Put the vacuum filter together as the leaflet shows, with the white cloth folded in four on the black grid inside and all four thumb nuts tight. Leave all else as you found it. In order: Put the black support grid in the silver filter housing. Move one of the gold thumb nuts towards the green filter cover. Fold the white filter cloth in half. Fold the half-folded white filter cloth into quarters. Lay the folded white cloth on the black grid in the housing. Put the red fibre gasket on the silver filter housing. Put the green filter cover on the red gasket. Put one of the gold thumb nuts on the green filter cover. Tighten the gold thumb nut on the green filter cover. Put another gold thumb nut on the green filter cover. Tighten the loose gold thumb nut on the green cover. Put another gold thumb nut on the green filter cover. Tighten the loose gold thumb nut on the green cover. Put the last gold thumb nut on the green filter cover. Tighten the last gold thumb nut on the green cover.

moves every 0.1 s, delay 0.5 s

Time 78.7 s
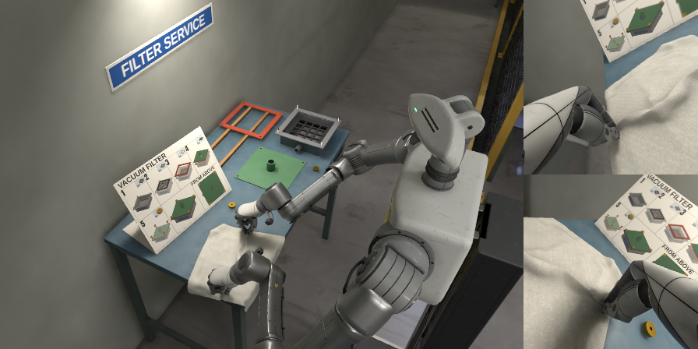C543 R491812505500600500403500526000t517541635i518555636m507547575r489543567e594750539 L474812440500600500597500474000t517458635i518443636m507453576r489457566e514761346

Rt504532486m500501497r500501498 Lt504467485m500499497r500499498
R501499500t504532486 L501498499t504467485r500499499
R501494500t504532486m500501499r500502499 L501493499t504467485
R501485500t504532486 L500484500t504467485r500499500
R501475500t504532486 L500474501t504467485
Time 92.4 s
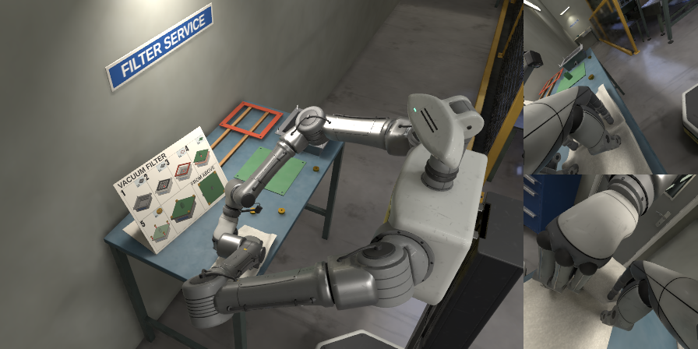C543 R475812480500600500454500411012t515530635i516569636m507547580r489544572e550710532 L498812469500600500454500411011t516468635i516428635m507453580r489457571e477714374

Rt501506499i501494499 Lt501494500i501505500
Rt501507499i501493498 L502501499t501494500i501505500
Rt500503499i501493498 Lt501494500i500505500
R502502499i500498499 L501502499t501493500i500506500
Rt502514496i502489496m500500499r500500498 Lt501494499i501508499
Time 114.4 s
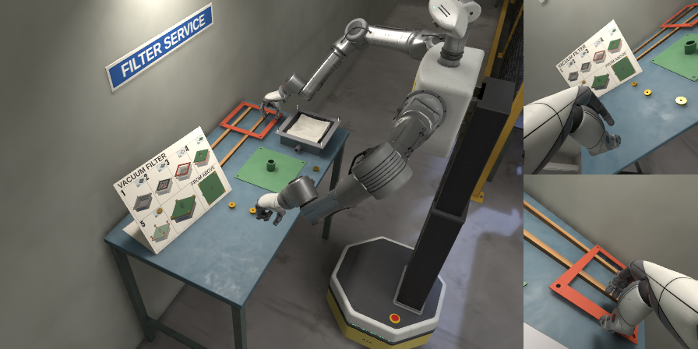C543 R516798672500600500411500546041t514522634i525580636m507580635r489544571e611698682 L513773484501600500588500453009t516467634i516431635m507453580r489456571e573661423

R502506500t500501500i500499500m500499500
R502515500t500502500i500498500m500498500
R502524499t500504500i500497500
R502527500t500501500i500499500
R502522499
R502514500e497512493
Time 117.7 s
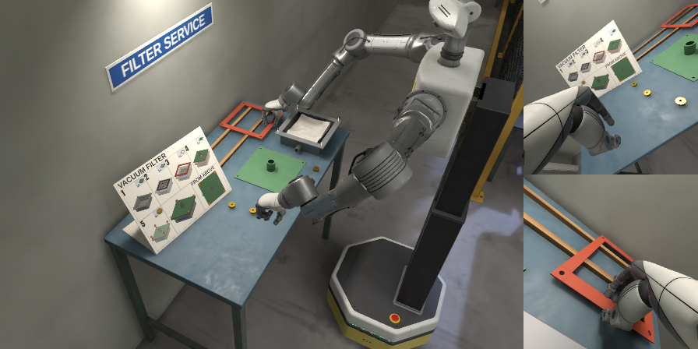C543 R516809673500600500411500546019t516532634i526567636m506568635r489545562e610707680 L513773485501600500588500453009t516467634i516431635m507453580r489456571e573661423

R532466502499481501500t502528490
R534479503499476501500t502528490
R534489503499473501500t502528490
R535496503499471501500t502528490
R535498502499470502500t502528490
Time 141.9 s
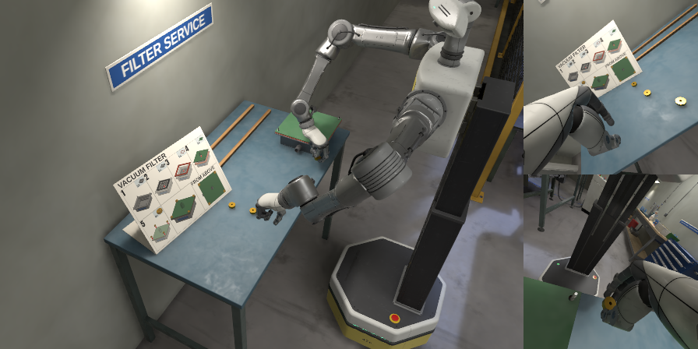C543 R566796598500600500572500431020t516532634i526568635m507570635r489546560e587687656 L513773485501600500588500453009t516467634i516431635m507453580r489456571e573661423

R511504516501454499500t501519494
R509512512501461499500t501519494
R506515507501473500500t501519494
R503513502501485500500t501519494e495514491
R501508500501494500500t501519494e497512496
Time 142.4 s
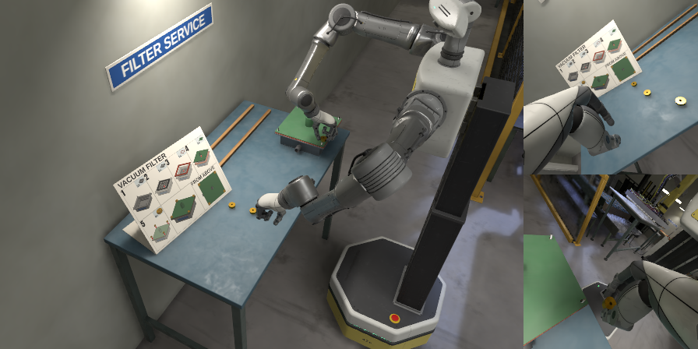C543 R571778606499600499599501512019t516533633i525567635m507570635r489547560e584668647 L513773485501600500588500453009t516467634i516431635m507453580r489456571e573661423

Rt500516495i499493498m500491496
R502500501t500513497i499495499m500492497
Rt500513497
Rt500513497
Rt500513496
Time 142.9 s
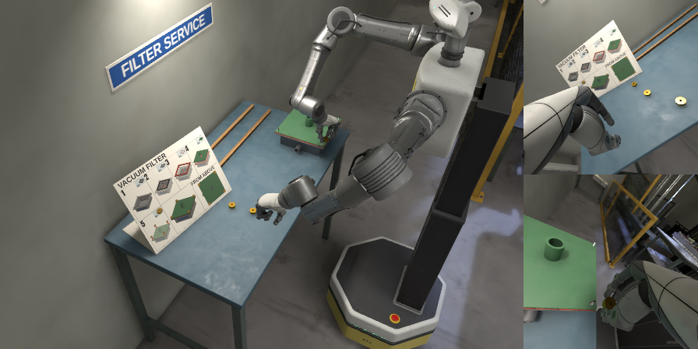C543 R574784610500600499581500558019t516533633i525567635m507570635r489547560e581668639 L513773485501600500588500453009t516467634i516431635m507453580r489456571e573661423

R501500502t500514496
R500501504t500514496
R498503507t500513496
R496504511t500513496
R495505512t500513496
R497504509t500513496
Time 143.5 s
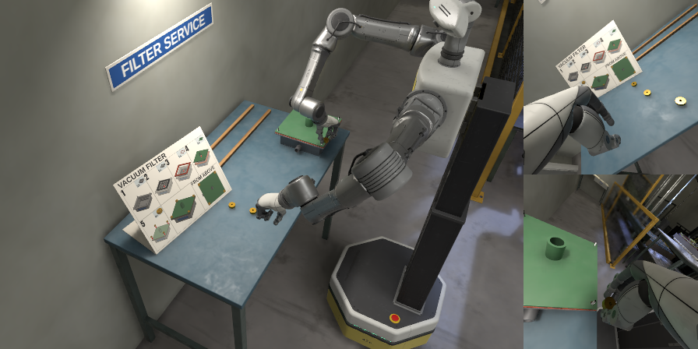C543 R574784610500600500581500558020t516532634i525568635m507570635r489547560e580669638 L513773485501600500588500453009t516467634i516431635m507453580r489456571e573661423

R499502505t500513496
Rt500513496
Rt500513496
Rt500513496
Rt500513496
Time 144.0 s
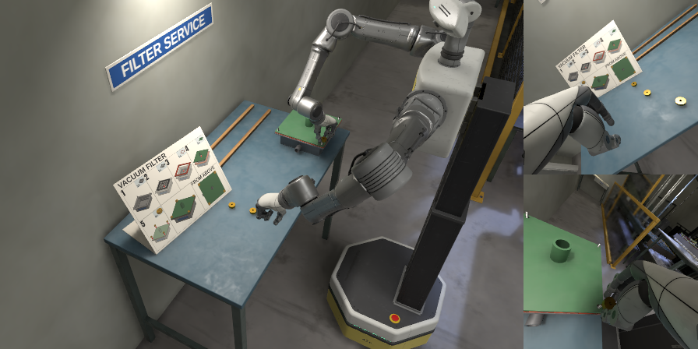C543 R572786614500600500581500558020t516532634i525568635m507570635r489547560e581671640 L513773485501600500588500453009t516467634i516431635m507453580r489456571e573661423

R501500501t500513496
R501502501t500513497
R502503500t500513497
R502503500t500513497
R502502500t500513496
R501502500t500513496
R501502500t500513496
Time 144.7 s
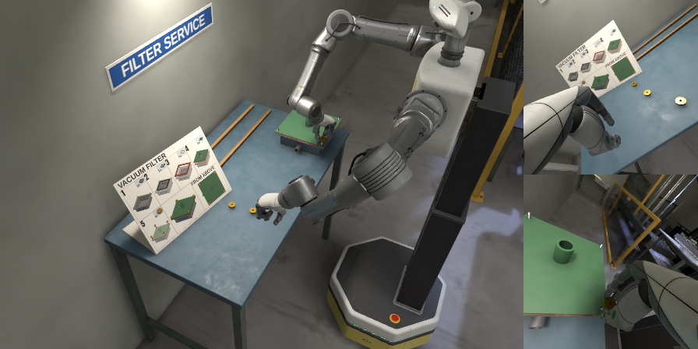C543 R571787615500600500581500558020t516532634i525568635m507570635r489547560e581671641 L513773485501600500588500453009t516467634i516431635m507453580r489456571e573661423

R502502501t500513496m499492497
R502502501t500513496
R502502501t500513496
R501502500t500513497
Rt499513497
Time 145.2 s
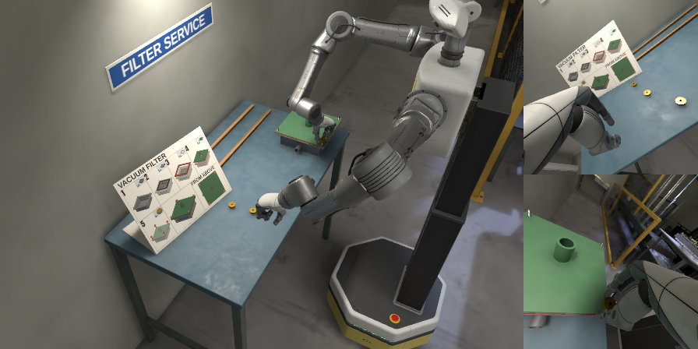C543 R571789615500600500581500558020t516532634i525568635m507570635r489547560e581673641 L513773485501600500588500453009t516467634i516431635m507453580r489456571e573661423

Rt499513496
Rt499513496
Rt499513496
R502499501500495500500t500517495i499493498m500490496
R502500500500486500500t500518495i499492498e499504498
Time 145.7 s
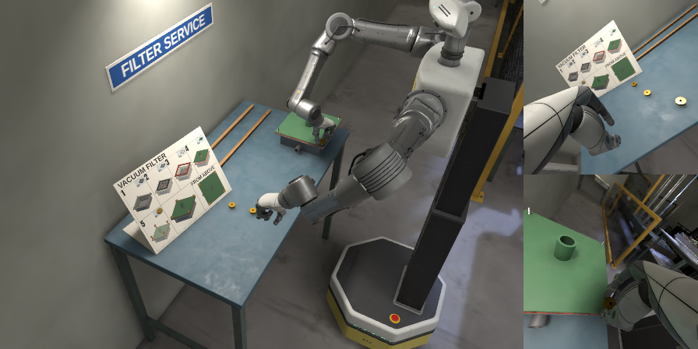C543 R571790615500600500581500558020t516532634i525568635m506570635r489547560e581674640 L513773485501600500588500453009t516467634i516431635m507453580r489456571e573661423

R502500500500476500500t500518495m500489496e498505495
R502501500500468500500t500520494i499491498e499506498
R502501499500467501500t500523492i499491497m500488495e500508501
R501501499501474501500t501526491i498489496m500487494e500508501
R502501500501485500500t501527490m500486494
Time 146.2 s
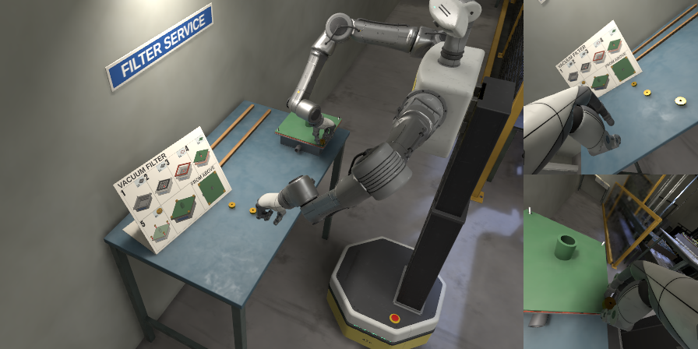C543 R571790615500600500578500562020t516532634i525567635m506569635r489547560e581674640 L513773485501600500588500453009t516467634i516431635m507453580r489456571e573661423

R502501501500494500500t501527490
R501501501500505500500t501527490m499487495
R501501501500518500500t501527490i498488496
R501501502500534500500t501527490
R502501502500548501500t501526491
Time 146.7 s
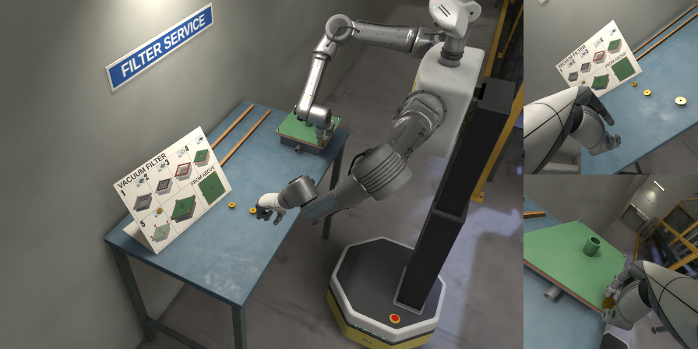C543 R571791615500600500541500591019t516533634i525567635m507569635r489547560e580677640 L513773485501600500588500453009t516467634i516431635m507453580r489456571e573661423

R502501502500556501500t500526491
R502501502499559500500t500527490
R502501502499559500500t500527490
R502501502499559500500t500527490e524515538
R502500501499560501500t500527490
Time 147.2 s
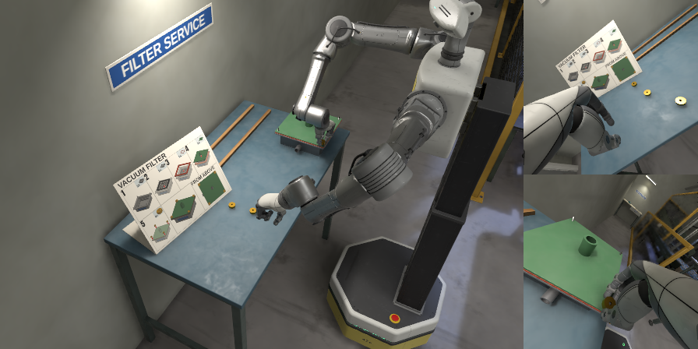C543 R571791615500600500566499575018t516533634i525567635m506568635r489547560e583682646 L513773485501600500588500453009t516467634i516431635m507453580r489456571e573661423

R502500501499560501500t500527490
R503501501499560501500t500526490
R502501501499559500500t500527490
R502500501499559500500t500527490
R502500501499560501500t500526491
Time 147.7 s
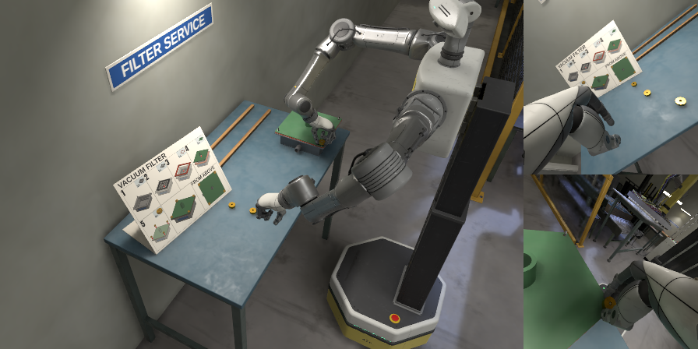C543 R571791615500600501600500493018t516533634i525567635m506568635r489547560e590689661 L513773485501600500588500453009t516467634i516431635m507453580r489456571e573661423

R502500500499560501500t500526491
R502500500499560501500t499526491
R502500499499559501500t499526490
R501500498499559501500t499526490m501488495e490466494 Le499502501
R501499498498560501500t499527490
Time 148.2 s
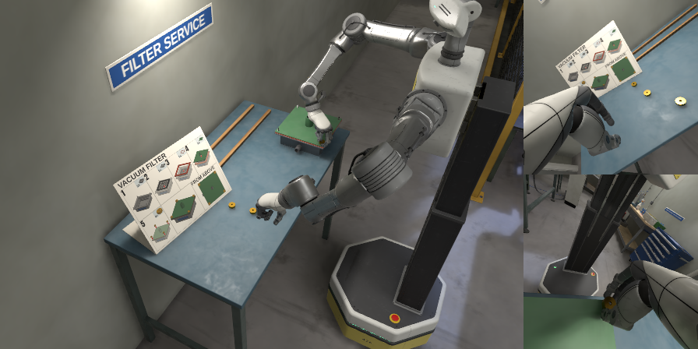C543 R572791615501600501545501410018t516533634i525567635m506568635r489547560e609692681 L513773485500600500588500453009t516467634i516431635m507453580r489456571e573661423

R500499499499560501500t500528490e482492486
R500499499500560501500t500528490m500490496e495524496
R501500500501559500500t500529490i499491497e507551503
R503500501502559499500t500529490e504561497
R503500501502559500500t500529489i498490496e490555483
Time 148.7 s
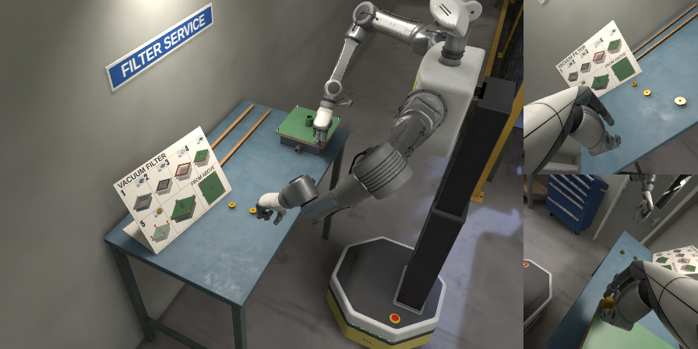C543 R572791615501600500437500423019t515531634i525566635m506567634r489547560e615679687 L513773485501600500588500453009t516467634i516431635m507453580r489456571e573661423

R502500500502559500500t499527490e481549473
R501500500501559500500t499526491m499488495e481546469
R501500501501554500500t499526490e481535469
R501500501502544500500t499527490i498488496e483525473
R502500501502529500500t499514496i499494498m500494498
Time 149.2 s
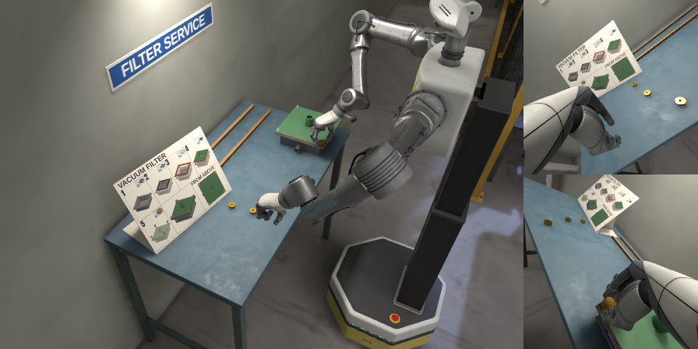C543 R571791615501600499401501516019t516533634i526567635m507568635r489547560e614699684 L513773485500600500588500453009t516467634i516431635m507453580r489456571e573661423

R502500501501514500500t500500501i499500500m501500500
Rt500499500i500501500m500501500
hold
Rt500500499i500501500m500501500
Rm500501500
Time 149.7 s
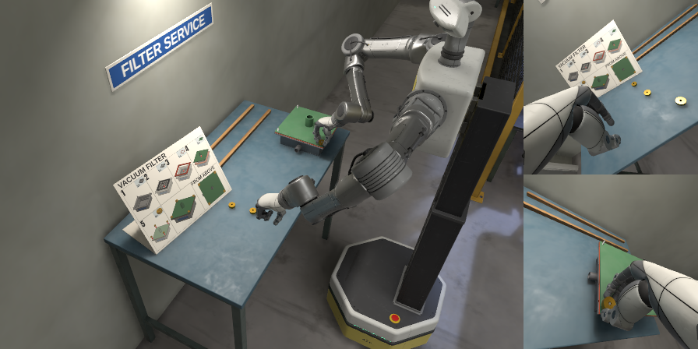C543 R571791614500600499446501584019t516532634i526567635m507568635r489547560e607713674 L513773485501600500588500453009t516467634i516431635m507453580r489456571e573661423

Rt500497500i500503500m500504500
Ri500503500m500503500
hold
Rr500498504
R502497500500498500500t500497500i500504500m500503500r500499505
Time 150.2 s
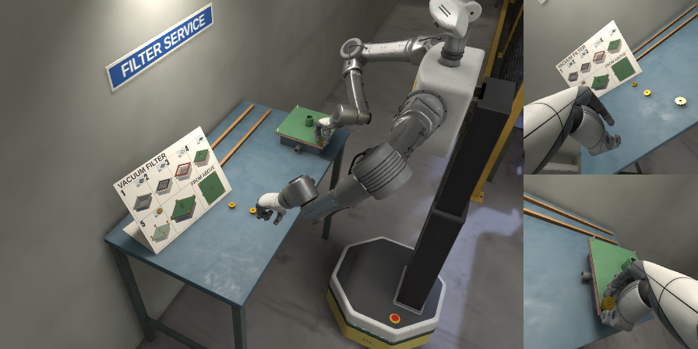C543 R571791615500600500457500590024t515530634i526570635m507571635r489547560e606716672 L513773485501600500588500453009t516467634i516431635m507453580r489456571e573661423

R502493500500494500500r500499506
R503489501500486500500r500499506
R502488501500476500500r500499505e501473513
R502491501500463500500r500498504e506466519
R501495501500450500500r500499502e513460525
R502498501499442500500e522456531
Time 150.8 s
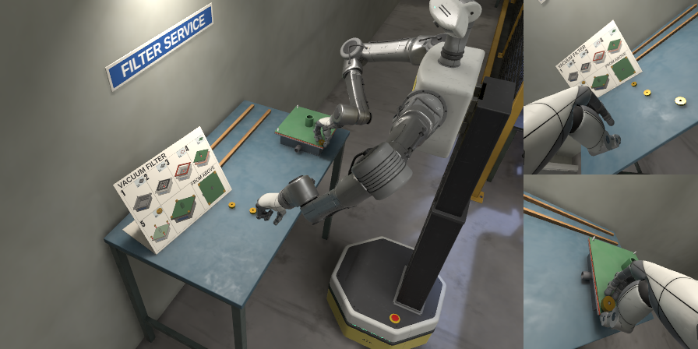C543 R571790615500600500454500589034t514525634i526575635m507576635r489546565e607715672 L513773485501600500588500453009t516467634i516431635m507453580r489456571e573661423

R502498501499438500500
R502499502499438500500e527457526
R502499502498438500500
R502499502498438500500e516465513
R502499502498437499500
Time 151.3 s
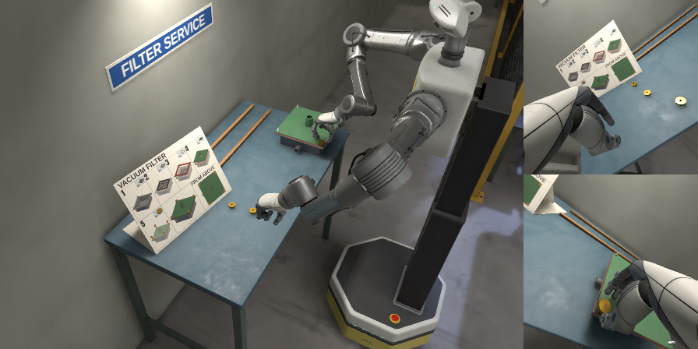C543 R571787615501600501412500547035t514525634i526576635m507576635r489543571e609702679 L513773485501600500588500453009t516467634i516431635m507453580r489456571e573661423

R501499502499444499500
R501499502499456499500
R501499502499472499500
R501499501499487499500
hold
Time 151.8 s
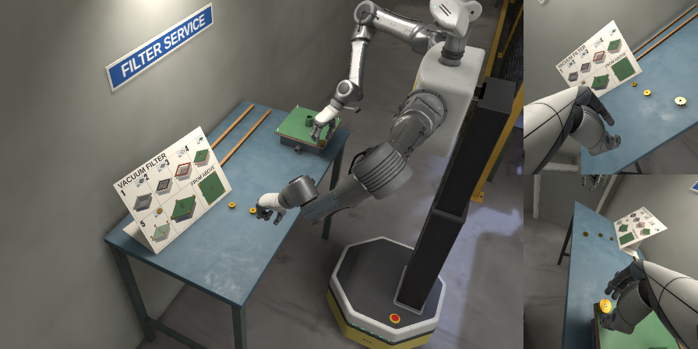C543 R572787615499600501424500435035t514525634i526576635m507576635r489544571e619679690 L513773485501600500588500453009t516467634i516431635m507453580r489456571e573661423

hold
hold
hold
hold
hold
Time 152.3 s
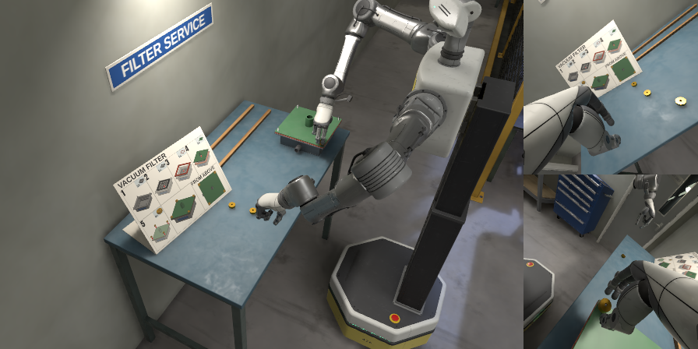C543 R572787615500600501460500408035t514525634i526576635m507576635r489544571e617677689 L513773485501600500588500453009t516467634i516431635m507453580r489456571e573661423

R501500500
hold
R501499500
hold
R501499500500498500500
R501500501500488500500
R500500501500474500500
R500500501500458500500
R500499500500446500500
R500498500500439499500
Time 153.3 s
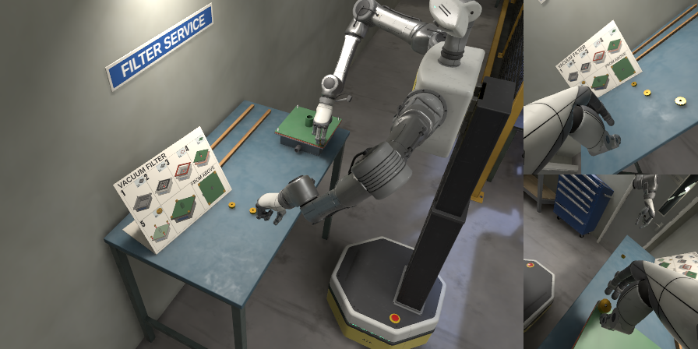C543 R572787615500600500460500408035t514525634i526576635m507576635r489544571e617677689 L513773485501600500588500453009t516467634i516431635m507453580r489456571e573661423

R500498500500437499500
R501498499501438499500
R501499499501438500500
R501499500501438500500
R501499500502438499500
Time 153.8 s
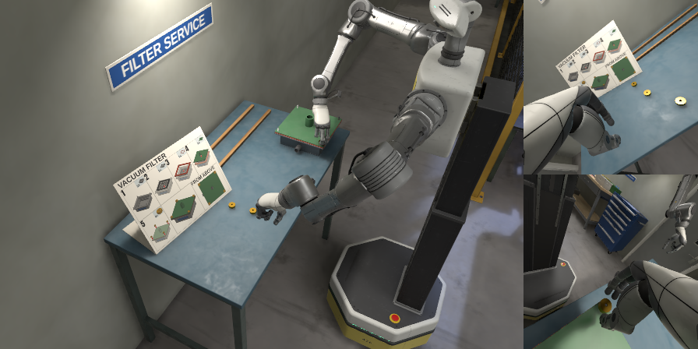C543 R571787615499600500523500403035t514525634i526576635m507576635r489544571e606678679 L513773485501600500588500453009t516467634i516431635m507453580r489456571e573661423

R502499500502438500500e471488446
R502499499502437500500
R502500499502437500500
R502501500502439500500t500502500i500499500m500499500e488493467
R502504500501449500500t500504500i499499500e494505484
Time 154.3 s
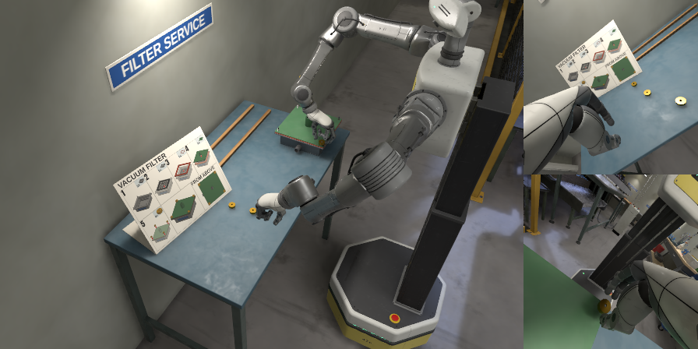C543 R571787615499600498594500466035t514525634i526576635m507576635r489544571e591678662 L513773485501600500588500453009t516467634i516431635m507453580r489456571e573661423

R502507500501460500500t501509499i499496500m500496499r500500498e497511494
R502509501501474500500t500501500i499500500m500499500r500500501e498514497
R501509500501485500500t500499500i501500500m500499500r500500501e499514499
R501506499500493500500i501497500m500497500
R502502499500497501500t500499500i500493500m500496500
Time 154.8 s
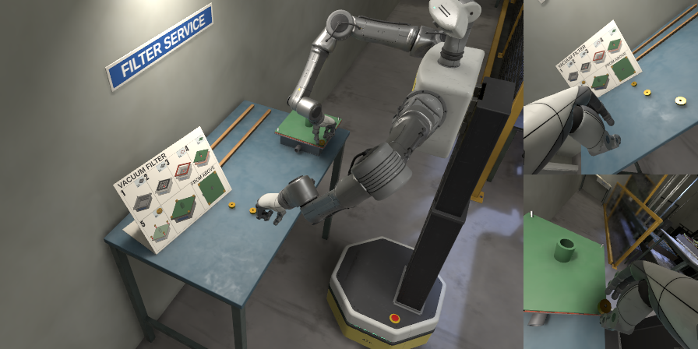C543 R571787615500600499574501568035t514525634i526576635m507576635r489544571e581671640 L513773484501600500588500453009t516467634i516431635m507453580r489456571e573661423

Ri500495500m500496500
Ri500495500m500496500
Ri500501500m500498500
Rt500507499i499497499m500498499r500500499
Rt501516496i498492497m499494497r500500497
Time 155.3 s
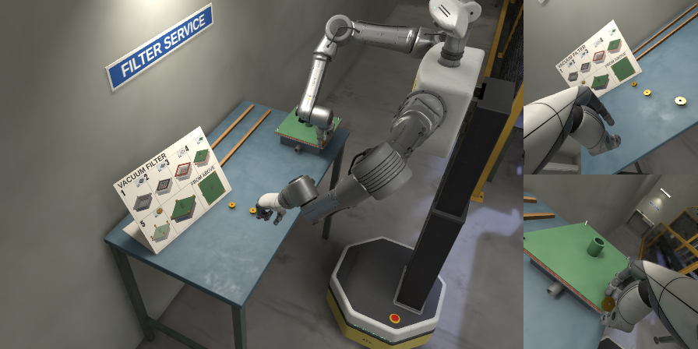C543 R571791614501600500538500592028t515528634i526572635m507572635r489544571e580676640 L513773485501600500588500453009t516467634i516431635m507453580r489456571e573661423

Rt502525492i498487496m499489495r500500497
Rt502524492i498486496m499488495r500500497
Rt502524491i498485495m500487495r500500497
Rt502524491r500500497
Rt502524491r500500497
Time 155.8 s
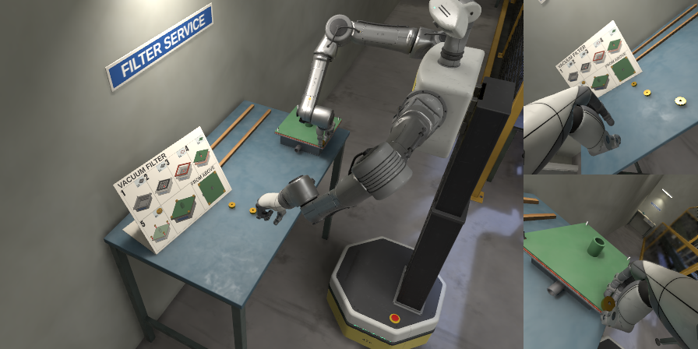C543 R571791615500600500538500593021t515531633i525569635m507569635r489544570e580676639 L513773485501600500588500453009t516467634i516431635m507453580r489456571e573661423

Rt502524491r500501497
Rt502524491r500501497
Rt502524491r500501497
Rt502524491
Rt501524491r500501498
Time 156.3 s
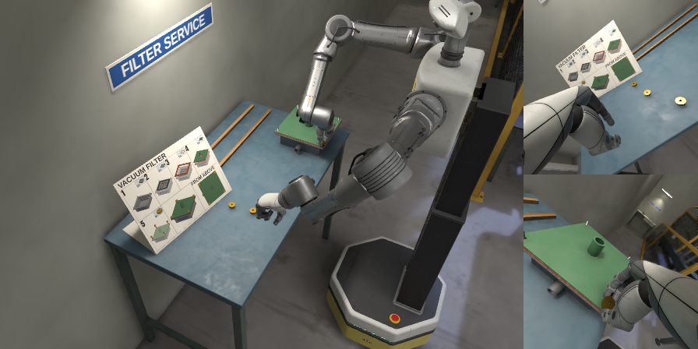C543 R571791615500600500538500593019t516533633i526568635m507568635r489544566e580676639 L513773485501600500588500453009t516467634i516431635m507453580r489456571e573661423

R502499501t501524491
Rt501524491r500501499
Rt501524491m499488495
Rt501525491
Rt501525491
R501499501500507500500t501525491
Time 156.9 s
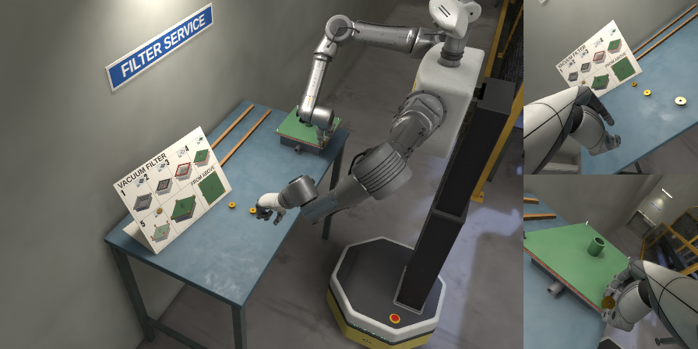C543 R571791615500600500538500593019t516532633i526567635m507568634r489546560e580676639 L513773485501600500588500453009t516467634i516431635m507453580r489456571e573661423

R500499501500519500500t501525491
R500499501500534500500t501525491
R500499501500547500500t501525491
R500499501500556500500t501525491
R500499502499559500500t501524491
R500499502499559501500t501524491
R500499502500559501500t501524491e523515538
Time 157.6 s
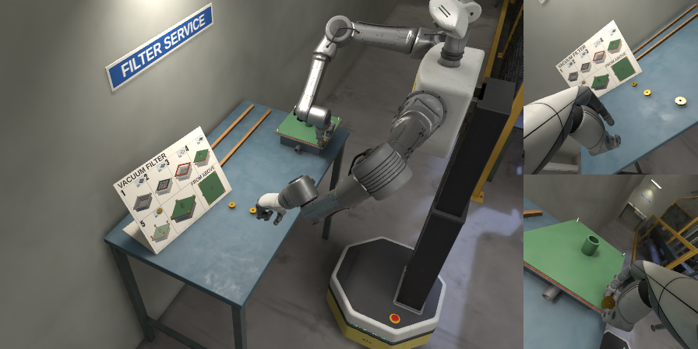C543 R571791615500600500560500580019t516532633i526567635m507568635r489546560e581679643 L513773485501600500588500453009t516467634i516431635m507453580r489456571e573661423

R501499502500559501500t501524491
R501499502499559501500t501524491
R501499502499559501500t501524491
R501499503499559501500t501524491e539503542
R501498502499560501500t501524491
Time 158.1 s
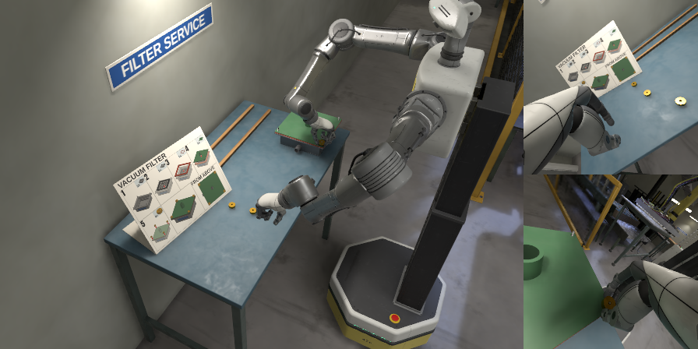C543 R571791615500600501600500492018t516533633i526567635m507568635r489546560e590689660 L513773485500600500588500453009t516467634i516431635m507453580r489456571e573661423

R501499502499560501500t500524491
R501499502499559501500t500524492
R502499502499559501500t500524492
R502498502499559501500t500524491
R502498500499559501500t500524491
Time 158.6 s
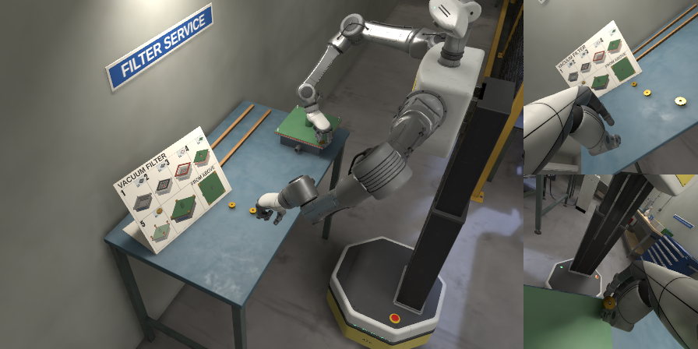C543 R571791615500600501553501415018t516533633i526568635m507568635r489546560e604691677 L513773485500600500588500453009t516467634i516431635m507453580r489456571e573661423

R501498499499559501500t500524491i497485495e477466484
R500497499500559502500t500524491e481488486
R501498500501559501500t500526491i498487496m500490496e496521497
R503499502502559500500t501526491e505546502
R504498502502559500500t501527491i498488496
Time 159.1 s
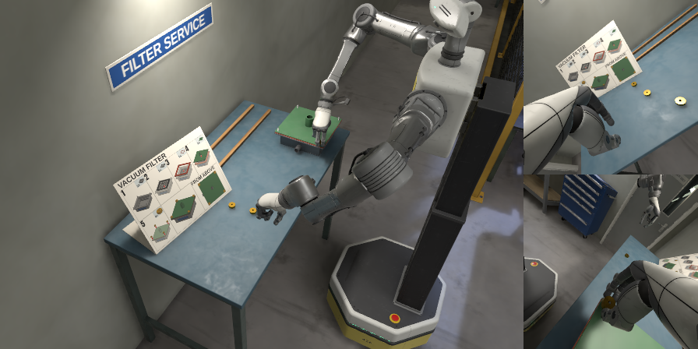C543 R571791615501600500454501411018t516533633i526568635m507568635r489546560e618685690 L513773485501600500588500453009t516467634i516431635m507453580r489456571e573661423

R503499501502559500500t500526491e484546481
R502499500502559501500t500525491i497486495m499489495e478542474
R502499500502559501500t500524491e478542469
R502499500502553500500t500525491
R502498500501543500500t500525491e485526474
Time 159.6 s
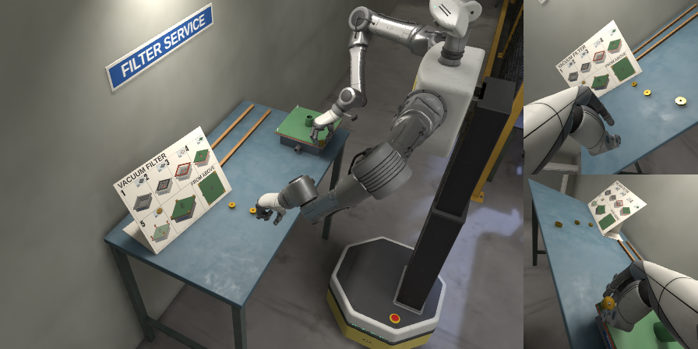C543 R571791615501600499400501506019t516532633i527567635m507568635r489546560e614692686 L513773485501600500588500453009t516467634i516431635m507453580r489456571e573661423

R502498500501529500500t500513496i498493498m500494498
R502498501501514500500t500499500i500499500m500499500
Ri500501500m500501500
hold
R502499500t500501500i500501500m500501500
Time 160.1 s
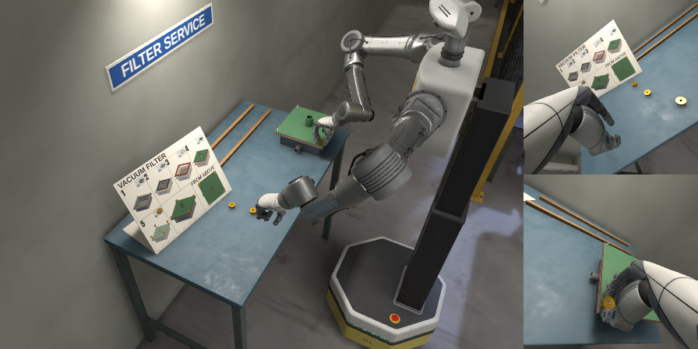C543 R571791615500600499441501581018t516532634i527567635m507567635r489546560e607708675 L513773485501600500588500453009t516467634i516431635m507453580r489456571e573661423

Rt500500499i500501500m500501500
Rt500497500i500503500m500503500
hold
Rr500500501
Rt500500501i499502500m500501500r500498505
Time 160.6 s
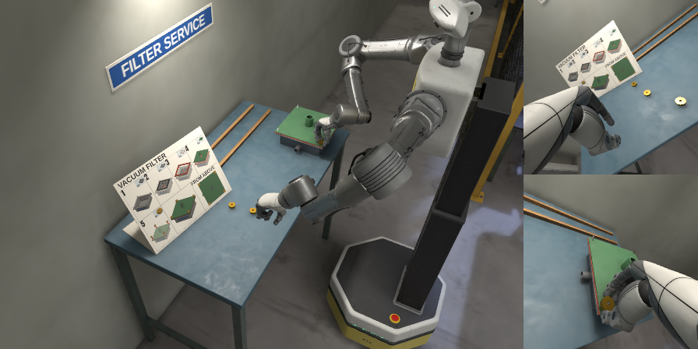C543 R571791615500600500457500590023t515530634i527569636m507569635r489546560e605712671 L513773485501600500588500453009t516467634i516431635m507453580r489456571e573661423

R501497500500498500500t500498500i499504499m500504500r500499506
R501493500500494500500t500497500i499504500m500505500r500499506e497489502
R501489501500486500500r500499506e498480506
R502488501500476500500t500499500e502475512
R502490501500464500500r500499503e508469519
R502495501499451500500e515463525
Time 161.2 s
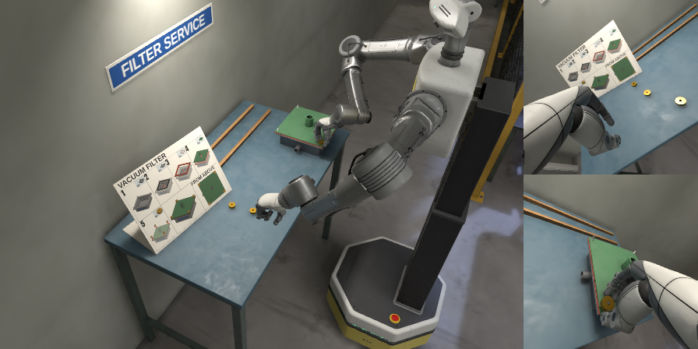C543 R571791615500600500457500590029t515527634i527573636m507572635r489545562e604712671 L513773485501600500588500453009t516467634i516431635m507453580r489456571e573661423

R502498501499442500500e523458531
R502500501499438500500e528459531
R502499502499437500500e535469530
R502499502499437500500
R502499502498437500500
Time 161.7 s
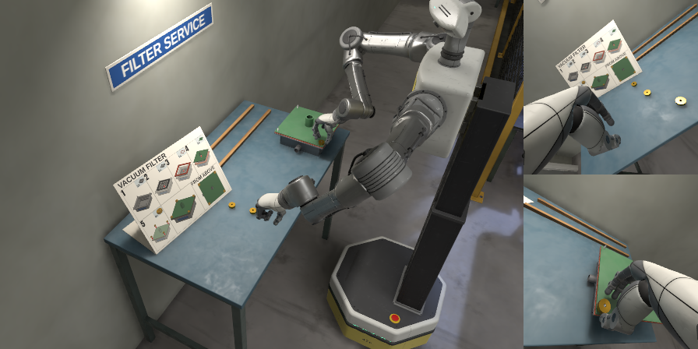C543 R571787615500600500430500571036t514525634i526577636m507577635r489543570e605703676 L513773485501600500588500453009t516467634i516431635m507453580r489456571e573661423

R501499502498438500500
R500499502498438500500
R500499502499438499500e486493491
R501499502499438498500e476499483
R501500503500438498500
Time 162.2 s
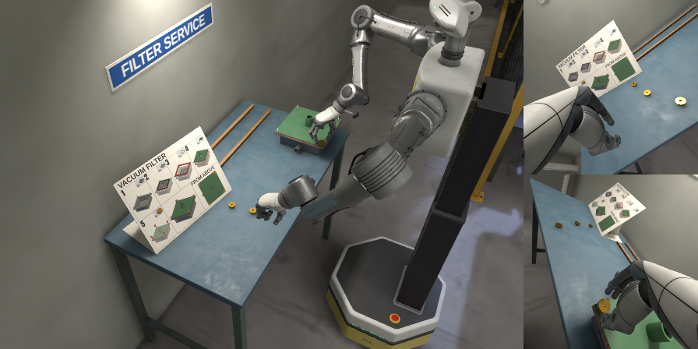C543 R571787615500600502404501473036t514525634i526577636m507577635r489543571e618685689 L513773485500600500588500453009t516467634i516431635m507453580r489456571e573661423

R500499500499438499500
R500499500500438499500
R500499499501438499500
R500499499501438499500
R500499498501438499500
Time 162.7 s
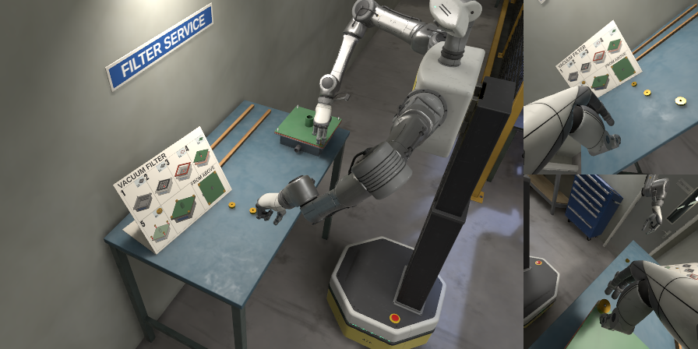C543 R571787615499600501491501400036t514525634i526577636m507577635r489543571e612678685 L513773485501600500588500453009t516467634i516431635m507453580r489456571e573661423

R500499499501438499500e464494446
R500499499502438499500
R501499499502438500500
R501500498502438500500
R502501499501437500500
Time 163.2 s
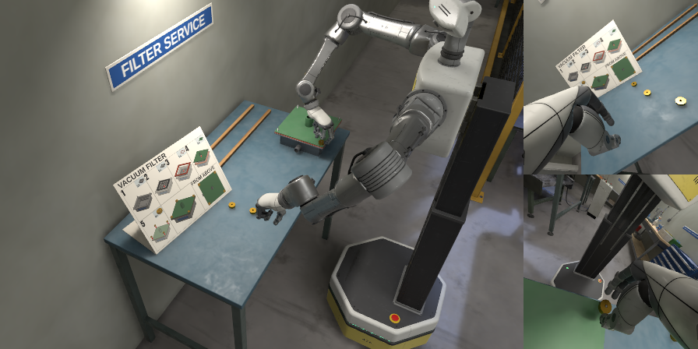C543 R571787615499600499584500446036t514525634i526577636m507577635r489543571e593679665 L513773485501600500588500453009t516467634i516431635m507453580r489456571e573661423

R502503499501443500500i500498500e490494472
R502506499501454500500t500505499i500496499m499498499e495505487
R502509499501468500500t500501500i500498499m500499500e497511494
R501510500501480500500t500502500i500498500m500499500e498513497
R501507499501490501500t500508498i499496499m500496499r500501498e499510499
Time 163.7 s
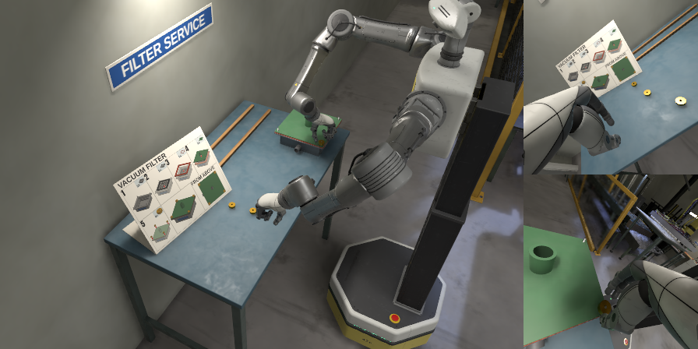C543 R571787615500600499591501541036t514525634i526577636m507577635r489543571e583673646 L513773485501600500588500453009t516467634i516431635m507453580r489456571e573661423

R502504499500496501500t500501500i500498500m500498500r500500501e499505498
Rt499497501i500497501m500496501r500500501e499502497
Ri500498501m500494501
Ri500496500m500496500
R501499500500500500500i500495500m500495500
